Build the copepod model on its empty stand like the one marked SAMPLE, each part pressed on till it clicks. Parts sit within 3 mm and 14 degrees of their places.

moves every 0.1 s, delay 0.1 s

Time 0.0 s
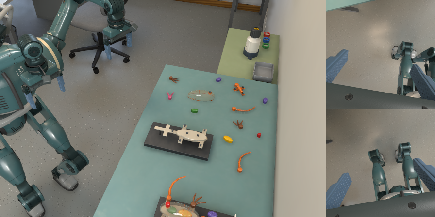C545 R400682452501600500435501424110e337640411 L455688531500600500434500425110e404644585

hold
R500498500 L500498500
R500492500e500492500 L500492500e500492500
R500484500e500483500 L500484500e500484500
R500477500e500478500 L500477500e500478500
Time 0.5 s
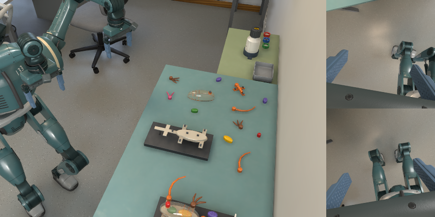C545 R400678452501600501434501424110e337637411 L455684531500600500434500425110e404641585

R500474500e500478501 L500474500e500477499
R500474500e500478501 L500475500e499477499
R500477500e500478500 L500477500e500478500
R500479500e500478500 L500479500e500479500
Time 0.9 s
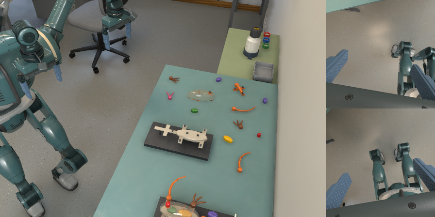C545 R400667452501600501435501424110e337627411 L455674531500600500434500425110e404631585

R500480500e500479500 L500479500e500479500
R500480500e500479500 L500480500e500479500
R500479500e500479500 L500479500e500479500
R500481500e500480500 L500481500e500480500
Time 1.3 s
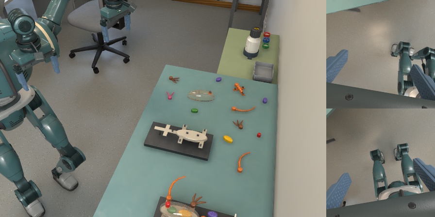C545 R400659452501600500435501424110e337618411 L455665531500600500434500425110e404622585

R500485500e500481498 L500485500e500481501
R500493500e500487498 L500493500e501488502
hold
R500500500
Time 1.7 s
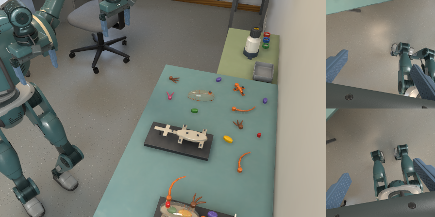C545 R400655452501600500435501424110e337613411 L455661531500600500434500425110e404617586

L500499500
hold
hold
B501502500
